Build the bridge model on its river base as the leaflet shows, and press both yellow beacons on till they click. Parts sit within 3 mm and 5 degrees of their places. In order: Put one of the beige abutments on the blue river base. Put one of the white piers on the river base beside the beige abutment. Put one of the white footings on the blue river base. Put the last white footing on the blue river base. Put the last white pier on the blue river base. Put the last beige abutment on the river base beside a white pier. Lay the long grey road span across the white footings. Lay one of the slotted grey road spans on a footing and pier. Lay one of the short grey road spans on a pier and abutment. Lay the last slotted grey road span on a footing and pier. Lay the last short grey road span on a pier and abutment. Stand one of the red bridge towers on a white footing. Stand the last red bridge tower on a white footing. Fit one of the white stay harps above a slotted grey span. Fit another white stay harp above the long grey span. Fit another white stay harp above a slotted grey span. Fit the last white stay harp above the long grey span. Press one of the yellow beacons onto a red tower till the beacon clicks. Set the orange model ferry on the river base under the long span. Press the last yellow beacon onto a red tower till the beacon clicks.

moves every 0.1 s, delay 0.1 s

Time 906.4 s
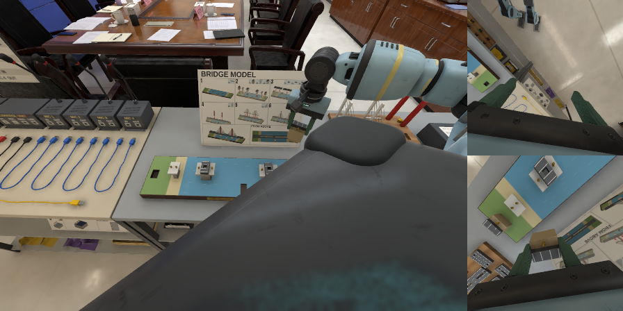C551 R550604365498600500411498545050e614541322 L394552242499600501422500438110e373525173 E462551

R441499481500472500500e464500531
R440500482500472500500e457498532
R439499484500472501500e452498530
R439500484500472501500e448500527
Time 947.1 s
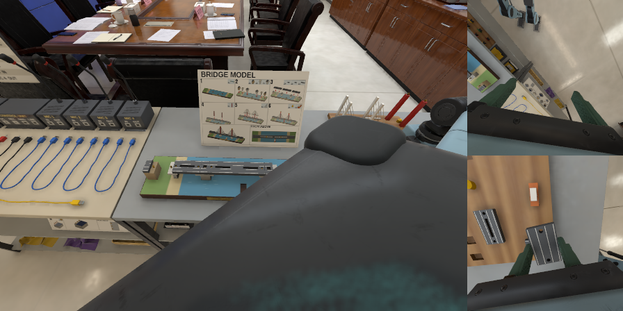C551 R632620342500600500504500400049e636533273 L394552242499600501422500438110e373525173 E462551

R437494501e499499511
R437494501e498500518
R437494501499501501500e497502523
R437494501e495505529
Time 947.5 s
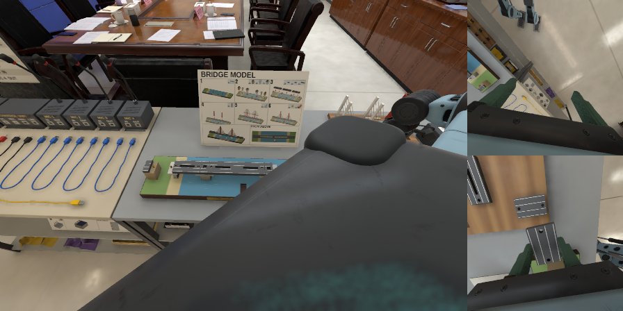C551 R604617343500600500503500400049e635532277 L394552242499600501422500438110e373525173 E462551

R437495501e493507534
R437496501500501500500e490509539
R437498501e485511545
R437498500e480513548
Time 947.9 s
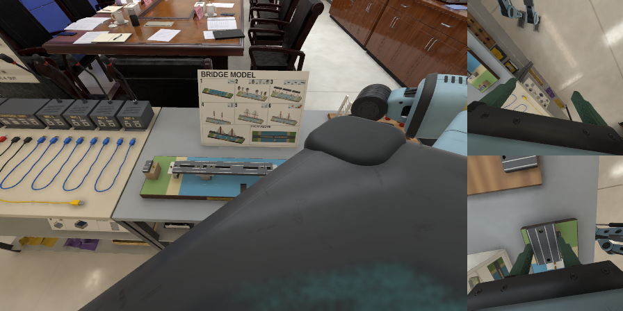C551 R576615343500600500502500400049e632535292 L394552242499600501422500438110e373525173 E462551

R438498501500501500500
R437499501
R437498501
R437499500
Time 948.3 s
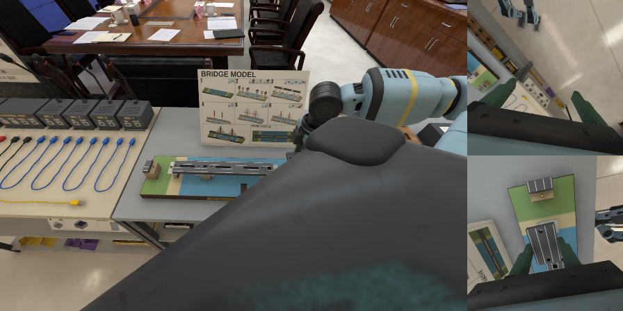C551 R548614343500600500501500400049e621540314 L394551242499600501422500438110e373525173 E462551

R437500501500501500500
R437500501e446509542
R437500501e442506537
R437499501501501501500
